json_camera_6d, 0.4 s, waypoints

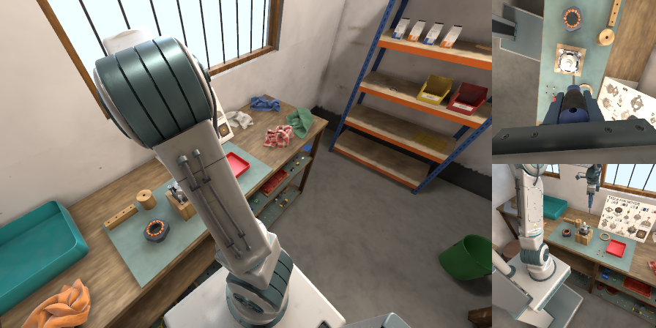R -253 -89 649, 0 69 73, -89 -33 31, 31. Base. Camera 781, 0 -68 -73
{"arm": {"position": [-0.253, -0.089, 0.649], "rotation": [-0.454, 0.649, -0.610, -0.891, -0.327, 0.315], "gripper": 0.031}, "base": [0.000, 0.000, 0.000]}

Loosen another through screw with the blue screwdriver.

{"arm": {"position": [-0.254, -0.087, 0.672], "rotation": [-0.974, 0.161, -0.157, -0.225, -0.710, 0.668], "gripper": 0.000}, "base": [0.000, 0.000, 0.000]}
